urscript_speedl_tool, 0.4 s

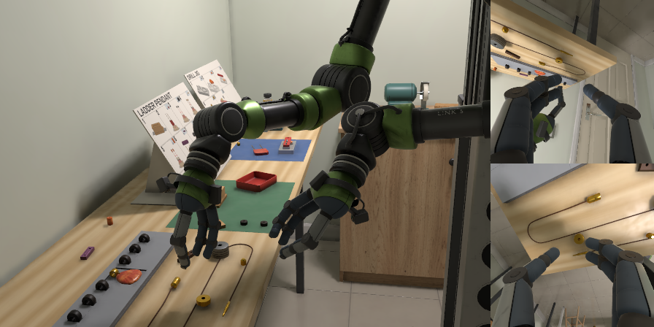R -113 437 820, -11 99 -9, 44 13 89, 38, tips 0 -28 146, 12 28 147, -12 27 147. L 46 399 778, -71 71 -2, 13 10 -99, 32, tips 0 25 145, 12 -24 147, -12 -24 146. Base. Camera 542, -2 32 95, 100 5 0

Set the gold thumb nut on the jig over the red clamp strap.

speedl(in_tool([-0.002, 0.001, 0.062, -0.16, -0.05, 0.01]), a=5) # right
rq_move(196) # right
set_thumb([0.000, 0.009, -0.003]) # right
set_index([0.000, -0.005, -0.003]) # right
set_middle([0.000, -0.005, -0.002]) # right
speedl(in_tool([0.000, 0.001, 0.000, 0.00, 0.00, 0.00]), a=5) # left
rq_move(189) # left
set_thumb([0.000, 0.000, 0.000]) # left
set_index([0.000, 0.000, 0.000]) # left
set_middle([0.000, 0.000, 0.000]) # left
set_base([0.000, 0.000, 0.000])
